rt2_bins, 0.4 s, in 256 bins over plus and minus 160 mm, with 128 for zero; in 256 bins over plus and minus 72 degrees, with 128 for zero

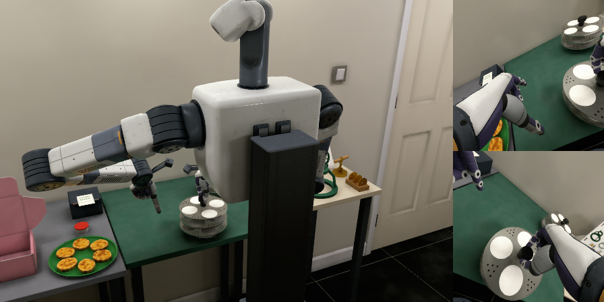R 433 -7 145, 0 1 -100, 100 -1 0, 17, tips 14 24 124, 15 68 125, 7 45 62, -10 43 56, -22 42 51. L 451 174 156, 0 -26 -97, -100 0 0, 71, tips 15 12 123, 16 -106 124, 6 -44 74, -10 -40 66, -22 -39 60. Base. Camera -887 499 937, 84 -38 -39, -41 -91 1

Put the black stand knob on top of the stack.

0 127 128 128 128 128 109 249 128 128 128 128 128 128 128 128 128 128 128 128 128 128 128 128 128 128 128 128 128 66 128 128 128 128 128 128 128 128 128 128 128 128 128 128 128 128 128 128
